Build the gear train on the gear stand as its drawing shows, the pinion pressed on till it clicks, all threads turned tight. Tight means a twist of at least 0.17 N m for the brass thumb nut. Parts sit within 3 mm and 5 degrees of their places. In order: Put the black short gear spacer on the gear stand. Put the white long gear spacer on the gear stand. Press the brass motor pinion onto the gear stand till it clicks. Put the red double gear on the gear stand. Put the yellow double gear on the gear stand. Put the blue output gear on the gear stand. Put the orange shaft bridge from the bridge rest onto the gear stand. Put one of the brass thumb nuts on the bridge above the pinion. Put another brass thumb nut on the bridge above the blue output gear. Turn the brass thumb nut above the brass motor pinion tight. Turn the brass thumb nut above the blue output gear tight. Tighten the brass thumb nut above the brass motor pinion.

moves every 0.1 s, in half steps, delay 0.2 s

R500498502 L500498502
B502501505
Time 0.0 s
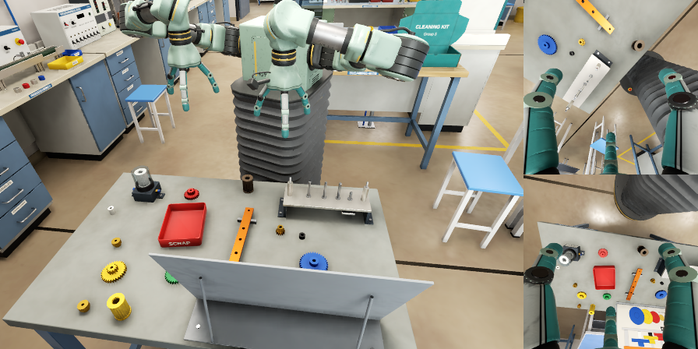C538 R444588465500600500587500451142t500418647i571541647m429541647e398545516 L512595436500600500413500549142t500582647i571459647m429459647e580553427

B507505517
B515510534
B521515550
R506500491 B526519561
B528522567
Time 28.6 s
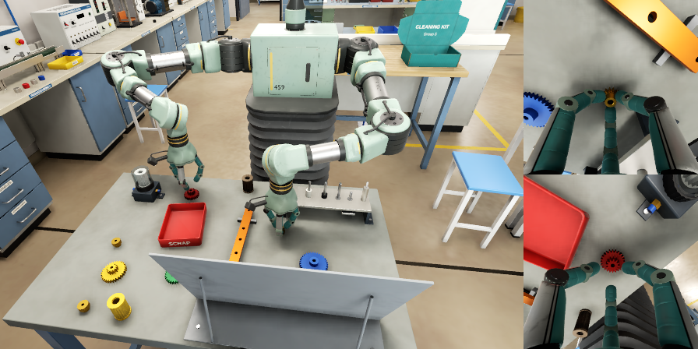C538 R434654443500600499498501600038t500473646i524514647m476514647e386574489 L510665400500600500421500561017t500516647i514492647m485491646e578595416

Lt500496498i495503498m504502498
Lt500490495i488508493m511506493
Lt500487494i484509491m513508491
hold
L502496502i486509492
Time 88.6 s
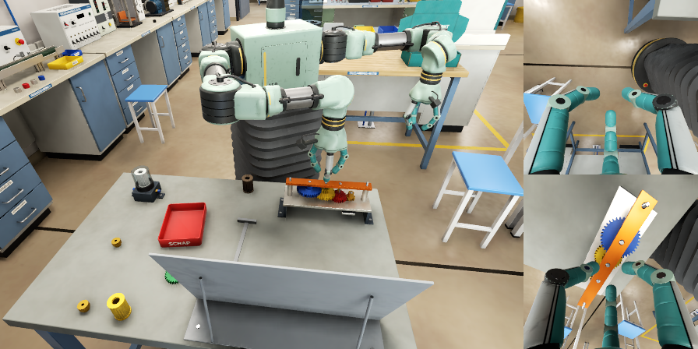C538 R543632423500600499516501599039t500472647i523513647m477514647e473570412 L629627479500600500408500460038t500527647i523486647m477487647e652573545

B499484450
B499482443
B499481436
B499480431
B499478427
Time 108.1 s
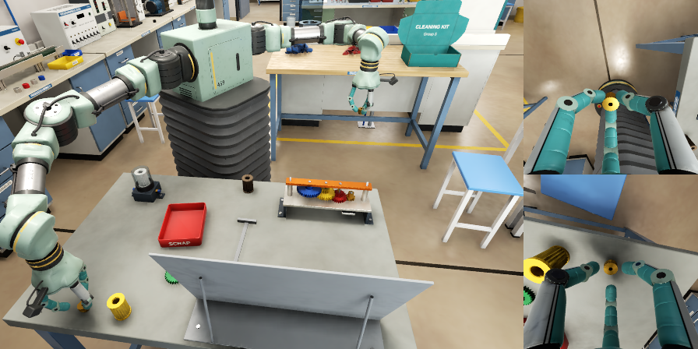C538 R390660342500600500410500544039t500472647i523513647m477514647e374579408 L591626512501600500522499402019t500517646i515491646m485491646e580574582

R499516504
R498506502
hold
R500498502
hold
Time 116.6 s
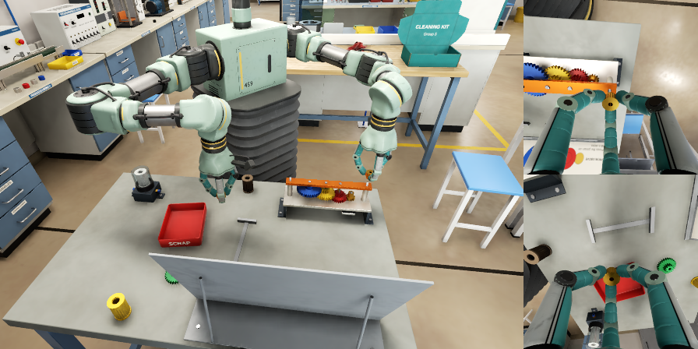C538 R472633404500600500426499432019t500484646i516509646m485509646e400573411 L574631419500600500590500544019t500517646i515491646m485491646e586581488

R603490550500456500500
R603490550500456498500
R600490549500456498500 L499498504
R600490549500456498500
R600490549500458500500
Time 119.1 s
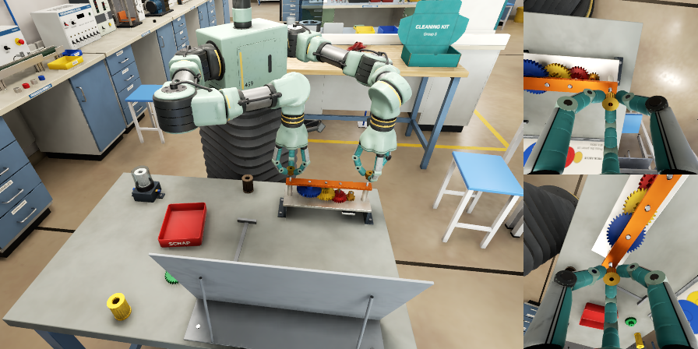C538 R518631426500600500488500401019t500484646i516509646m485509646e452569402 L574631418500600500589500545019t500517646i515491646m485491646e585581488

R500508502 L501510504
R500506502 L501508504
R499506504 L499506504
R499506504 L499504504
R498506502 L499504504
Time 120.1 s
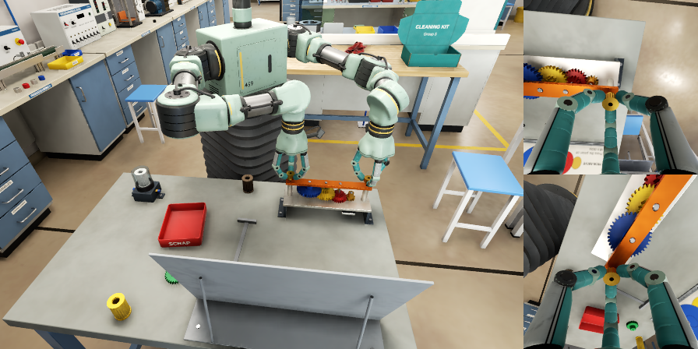C538 R518636427499600500488500401019t500484646i516509646m485509646e453572402 L574636419500600500590500545019t500517646i515491646m485491646e586584488

R499498504500512500500t500511495m515490491 L501500504500510500500i484509491m515511491
R501500504500526500500 L501500504500526500500
R501498504500550500500 L501498504500550500500
R501498504500572500500 L501498504500574500500
R501498504498596500500 L500498502500596500500
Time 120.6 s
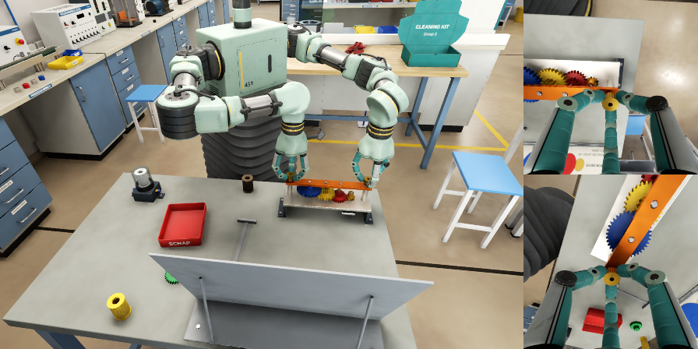C538 R518636426499600500481500402019t500484646i516509646m485510646e453573402 L574636419500600500592500539019t500517646i515491646m485492646e585584488

R499498504498612500500 L501498504500612500500
R499498504498620500500 L501498504500620500500m516509491
R499498504500622500500 L501498504500622500500
R499498504500624500500i483492491m514490492 L501498504500622500500
R499498504500624500500e503544504 L501498504500622500500
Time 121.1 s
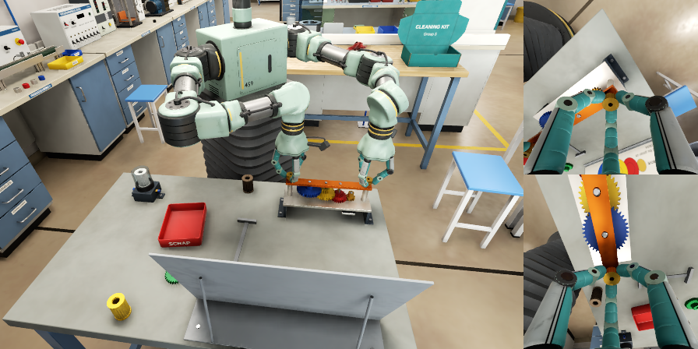C538 R518636426500600500420500440019t500484646i516509646m485509645e453578402 L574636419500600500594500467019t500517646i515491646m484492646e586580488

R499498504500624500500 L501498504498624500500
R499498504500624502500 L501498504498624500500i486510492m517508491
R499498506500624502500 L501498504500624500500
R499498506498624502500 L501498504500622500500
R499498506498624500500 L501498504500622500500
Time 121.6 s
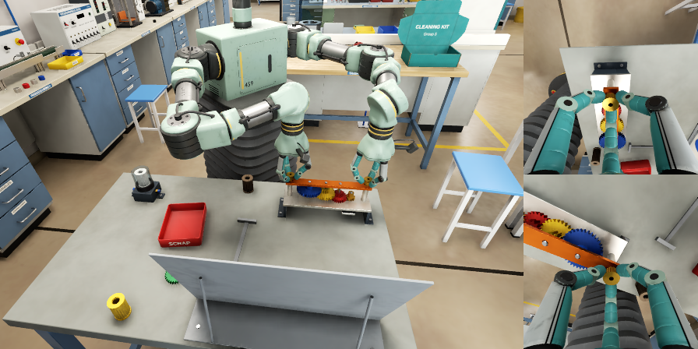C538 R518636426500600500405500531019t500483646i516508646m485509645e453586403 L574637418500600500526500403019t500517646i515491646m484492646e586575488

R499498506500622500500i483494492m513491493e505520503 L501498504498622500500e497496494
R499498506500622500500e507510503 L501498504498624500500
R499498506500624502500e502502500 L501498504500624500500
R499498506500624502500e506498501 L501498504500624500500
R501498506500624500500e504502501 L501498504500624500500
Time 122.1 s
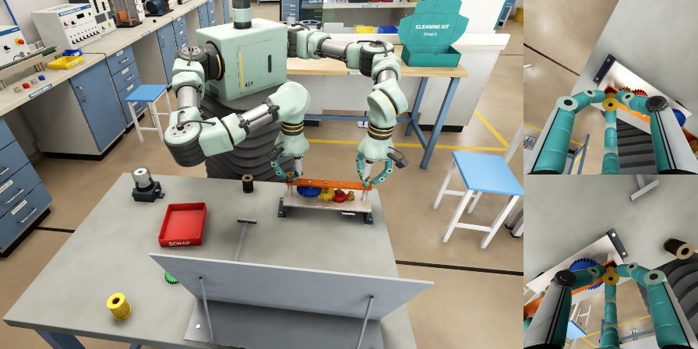C538 R518637426500600500472500596019t500483646i515508646m485508646e454592403 L574637418500600500436500424019t500517646i515491646m485491646e586572488

R501498506500624500500e504504501 L501498504498624500500
R501498506500624500500i486493492e504504501 L501498504498624500500
R501498506500622500500e504502501 L501498504500622500500
R501498506500622500500 L501498504500622500500
R501498506500622500500i486493493m516492492e507518505 L501498504500622500500
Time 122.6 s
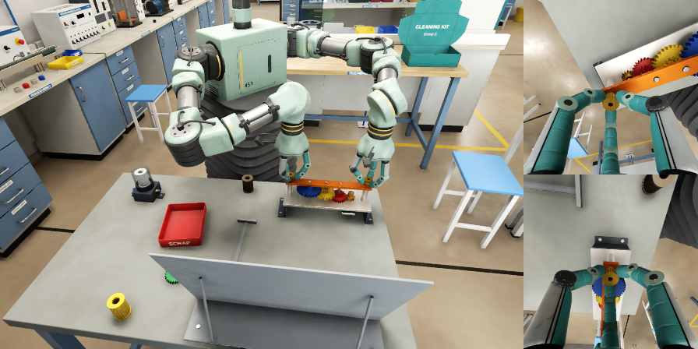C538 R518637426500600500564500577019t500483646i515509645m484507646e454592403 L573637418500600500401500510019t500517646i515492646m485491646e586569488

R501498506500616500500 L501498504500616500500
R501498506500582500500 L501498504500582500500
hold
Lt500489495i487506493m513508493
Lt500491496i489505495m511506495
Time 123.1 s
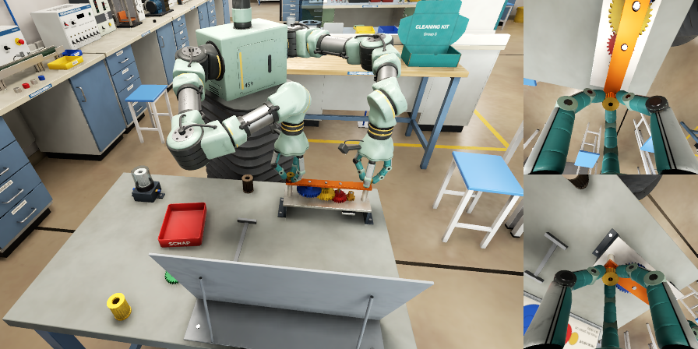C538 R518637426500600500600500499019t500483646i515509646m484508646e454595404 L574637419500600500445500584019t500517646i516492646m485491646e585567488

Lt500490496i488506494m512507494
Rt500510496i490494495m513494494 Lt500492496i490505495m510506495
R501498504500496500500t500503498i497498498m504498498 L500496502500496500500t500497499i496502499m504502499
R498498502500488500500t500499500i501500500m499500500 L500496502500490500500t500501500i501500500m499500500
R498498502500468500500t500498500i502501500m498501500 L500496502500470500500t500502500i502499500m498499500
R500498502500446500500t500497500i503501500m498502500 L501496504500448500500t500503500i502498500m497498500
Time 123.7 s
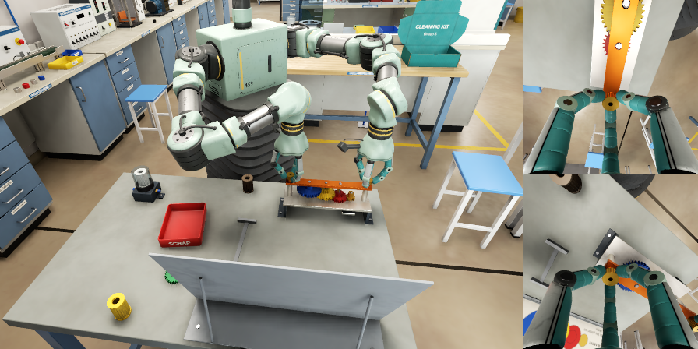C538 R518637426500600500600500495020t500483646i515509646m483508646e454595404 L574637418500600500449500586020t500518646i516492646m485491647e585567488

R500496502500416500500t500497500i502501500m498502500 L499498504500418500500i502498500
R500496502500390500500 L499498504500396500500m498499500
R500496502500374500500t500498500i501501500 L499498504500382500500
R500496502500370500500i501501500m500501500 L499496504498378500500t500501500i501499500m499499500e502520498
R500496502500370500500i502501500 L499498504500376498500
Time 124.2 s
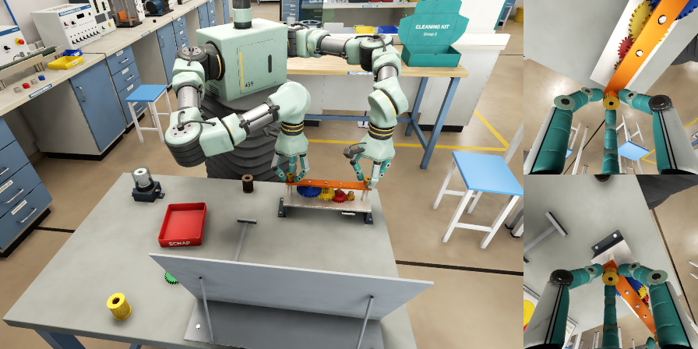C538 R518637426500600500591500542027t500479646i518511646m480510647e453591403 L574636418500600501416500554027t500522647i519490647m482489647e585568488

R498498502500370500500 L499498504500376500500
R498498502500368500500 L500498502500378500500m499500500
R498498502500368500500 L500498502500378500500
R500496502500368502500 L501498504500378500500
R501496504500370502500 L499496504500376500500
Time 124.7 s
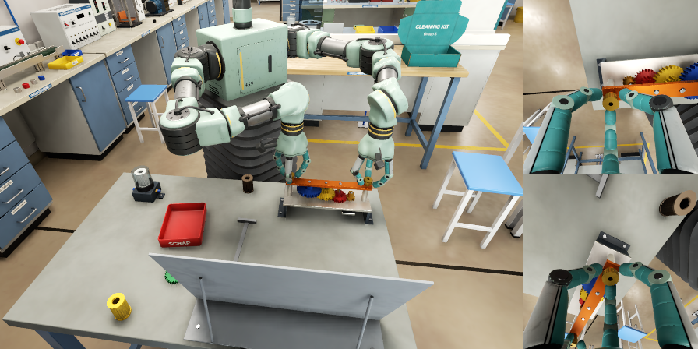C538 R518637426500600500510500599030t500477646i520512646m480511647e452582402 L574636418500600500408500461029t500523647i520489647m480488647e586571488

R501496504500370500500 L499496504500376498500
R501496504502370500500 L499498504500376498500e497524496
R500498502502368500500 L499498504500378500500
R500496502502368500500 L501498504500378500500
R498498502500368500500 L501498504500376500500
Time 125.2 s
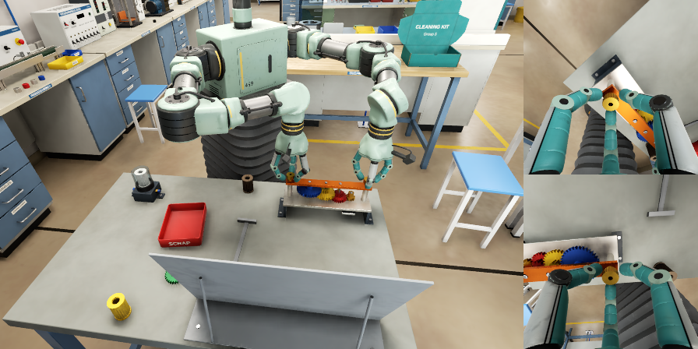C538 R518637426499600500420500560030t500477646i520512646m480511647e453574402 L574636418500600500480500402030t500523647i520489647m480489647e586573488

R498496502500368500500e502480502 L499498504500376500500
R498498502500368500500 L498498502500376500500
R501498504502370500500 L498498502500378500500
R500496502502370500500 L498496502500378500500
R500496502500368500500 L501496504500378500500
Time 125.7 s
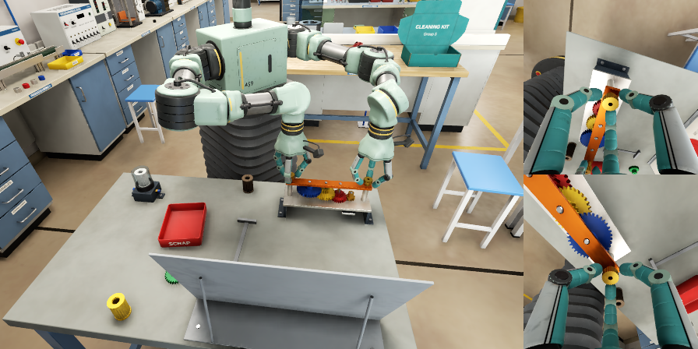C538 R518637426499600500408499462030t500477646i520512646m480511647e453567402 L574636418500600500570500428030t500523647i520489647m480489647e586578488

R500496502500368500500 L501496504500376500500
R501498504500368500500 L501498504500376500500
R501498504502370500500 L499498504500376500500e491524494
R498498502502368500500 L498498502500378500500
R498498502500368500500 L499498504502378500500e491510496
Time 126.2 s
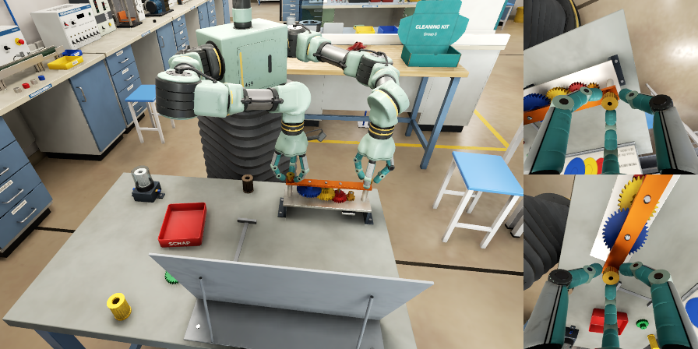C538 R518636426499600500486500401030t500477646i520512646m480511647e454561403 L574636418500600500599500517030t500523647i520489647m480489647e586581488

R498496502500376500500 L499498504502378500500
R501496504500416500500 L501496504500378500500e495502497
R500496502500458500500 L498496502500384500500
R500498502 L500496502500420500500
L499498504500460500500
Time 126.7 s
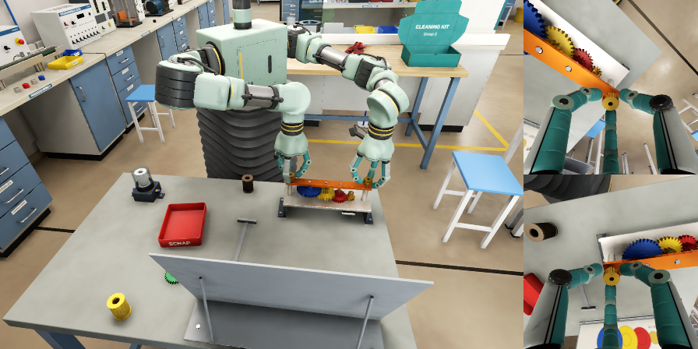C538 R518636426500600500572500431030t500477646i520512646m480511647e455556404 L574636418500600500543500590030t500523647i520489647m480489647e585584488

hold
hold
hold
Rt500504500i498498500m504498500 L500498502t500496500i496502500m504502500
Ri497498500 Lt500495500m505503500
Rt500504500m504498500 Lt500495500i495502500
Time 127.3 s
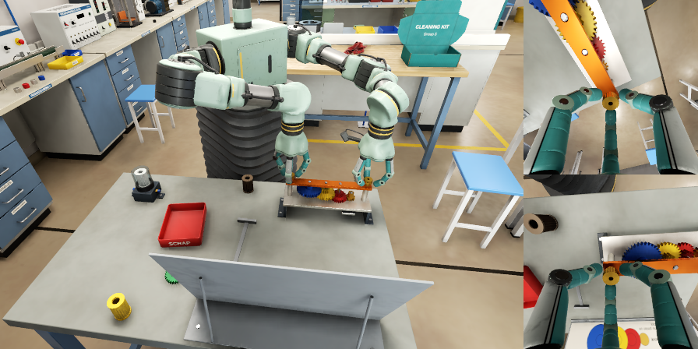C538 R518636426499600500576500435030t500477646i520512646m480511647e455556404 L574636418500600500508500600030t500523647i520489647m480489647e585585488

Rt500504500i497498500m505498500 Lt500500499i495503500m505503500
Rt500502500i497498500m500500499 Lt500498499i498501499m502501499
Rt500499500i499500500m500500499 Lt500491496i490506494m510506494
Rt500507497i492496496m510494495 Lt500483493i482511489m519510489
Rt500513494i485492492m518490491 Lt500479490i476514484m524513484
R498498502500508500500t500514493i484491491m518489490 L499496504500508500500
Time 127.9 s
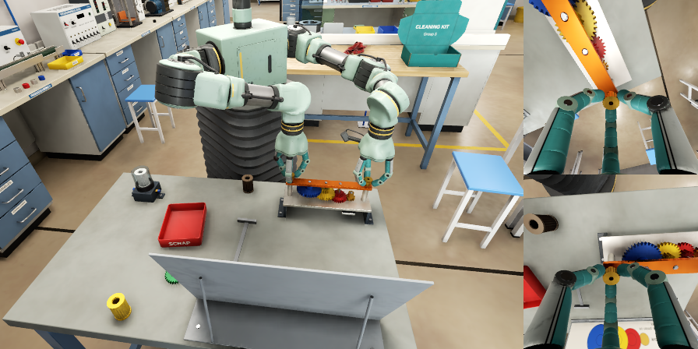C538 R518636426499600500576500435023t500481647i517510647m483510647e455556404 L574636418500600500508500600021t500519646i516491647m485492647e585585488

R499496504500544500500 L499496504500546500500t500481490
R501496504500584500500 L499496504500588500500
R501496504500614500500 L498496502498618500500
R500496502498622500500m516489491 L499496504498628500500
R500496502498626500500t500515493i482490490m519488489 L501496504498630500500
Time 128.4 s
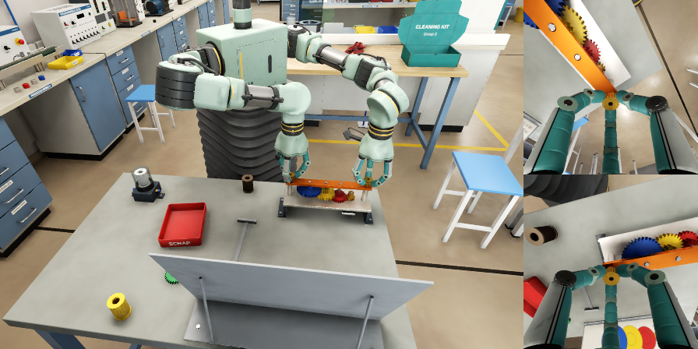C538 R518637426499600500558501419019t500483646i516509646m485509646e455557404 L574637418500600501532499595018t500517646i515491646m486492646e585584488

R500496502498626500500t500516492i480489488m521487487 L501496504500630500500
R498496502500626498500t500518490i478488486m523486485 L501496504500630500500
R498496502498624498500 L501496504500630500500
R500496502498624500500m522486486 L501496504500630500500
R500496502498624500500t500519490 L501496504500628500500e495490495
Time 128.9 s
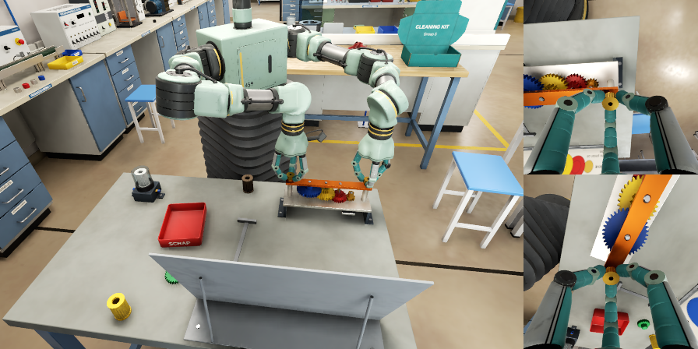C538 R518637426499600500465500406018t500483646i516508646m486509646e454562403 L574637418500600500597500523018t500517646i515491646m486491646e586578488

R500496502500626500500 L501496504500628500500
R498496502500626500500 L501496504498630500500
R498496502500626500500 L501496504498630500500
R498496502498624500500 L501496504498630500500
R498496502498624500500 L501496504500630500500
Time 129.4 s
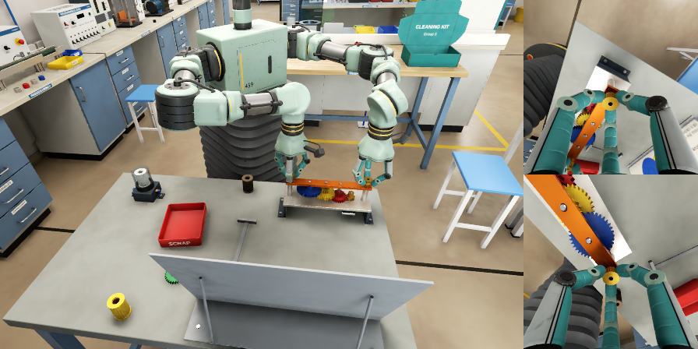C538 R518637426500600500403500477018t500483646i516508645m486509646e453568402 L573637418500600500570500429018t500517646i515491646m486491646e586575488

R498496502498624500500 L501496504500630500500
R498496502500626500500 L500496502500630500500
R499496504500626500500 L501494504498630500500
R499496504500626500500 L500496502498630500500
R499496504498624502500 L502494502498630500500
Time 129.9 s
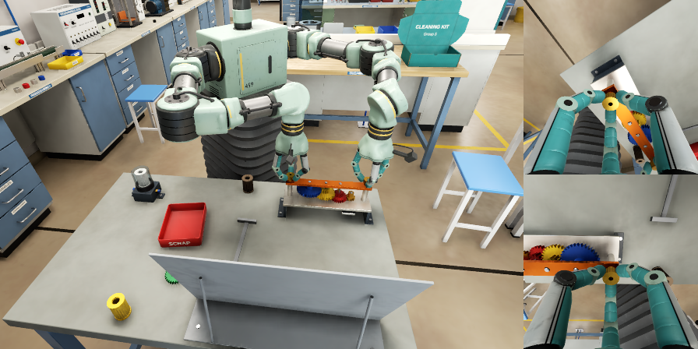C538 R518637426500600500426500568018t500483646i515508645m485508646e452575402 L573637418500600501476500403018t500517646i515491646m486492646e586571488

R499496504498624502500 L500494502500630498500
R499496504500624500500 L500494502498630498500i478515485m523514485
R499496504500624500500 L500496502498630500500
R499496504500624500500 L500494502500630500500
R499496504500624502500 L500494502500630500500e493504495
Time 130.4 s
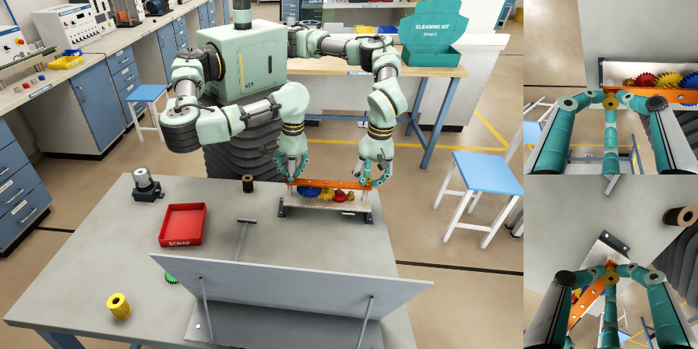C538 R518637426500600500516500599018t500483646i515508645m485508646e453582402 L574637418500600500405500470018t500517646i515491646m485492646e585568488

R499496504500626500500 L500494502500630500500
R499496504498626500500e510542508 L500496502498630500500
R499496504498618500500m522485485 L498494502498622500500
R499496504500580500500 L498494502498586500500
R499496504500538500500 L498494502500542500500
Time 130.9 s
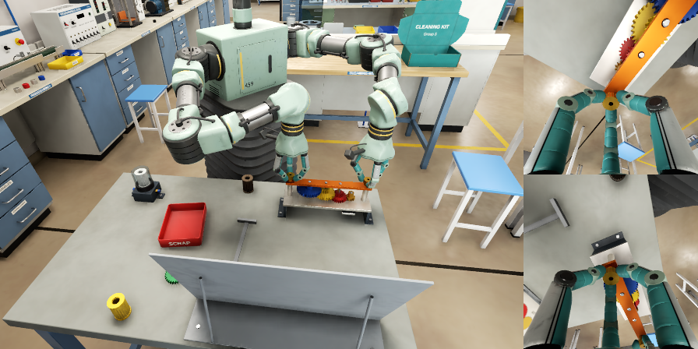C538 R518637426500600500591500541018t500484646i515509645m485509646e453590403 L574637418500600501424500565018t500518646i515492646m485492646e585567488

R499496504500510500500
Rt500513494i485492492m516489491
Rt500515493i483491490m518488489
Rt500512494i486492492m515490491 Lt500486493i483511490m518510489
R499496504500496500500t500504498i495497498m506497498 L499496504500496500500t500495498i494504497m506504497
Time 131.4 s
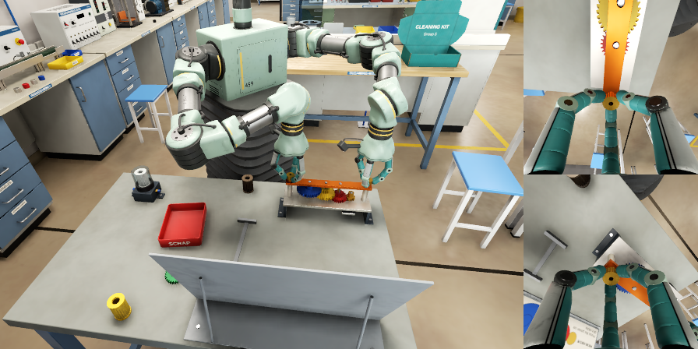C538 R518637426500600500600500507018t500483646i515509646m485508646e454594404 L574637418500600500454500589018t500518646i515492646m486492646e585566488

R499498504500488500500t500499500i501500500m500501500 L499496504500490500500t500501500i501500500m499500500
R500498502500470500500t500498500i502501500m499501500 L499496504500470500500t500502500i502499500m498499500
R500498502500448502500t500497500i503501500m498501500 L499498504500448500500t500503500i502498500m497499500
R500498502500416500500i503501500m498501499 L499498504500418500500i502498500m498499500
R501498504500390500500 L501500504500394500500
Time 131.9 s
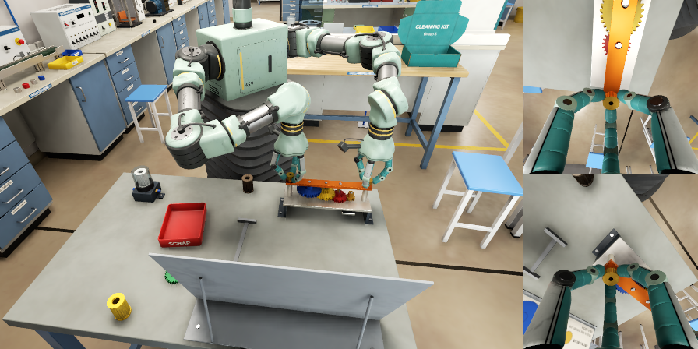C538 R518637426500600500599500514022t500481646i516510646m483509647e454593404 L574636418500600500447500585023t500520647i517491647m484491647e585566488

R500496502500374500500i500500499 L501498504500380500500
R500496502500370500500t500499500i500500501m499501500 L501498504500376500500m498499500
R498496502502370500500t500498500 L499496504500376498500i501499500
R499498504502370500500i501501501 L499498504500376498500t500501500
R500496502500370500500 L499498504500374500500m499499500
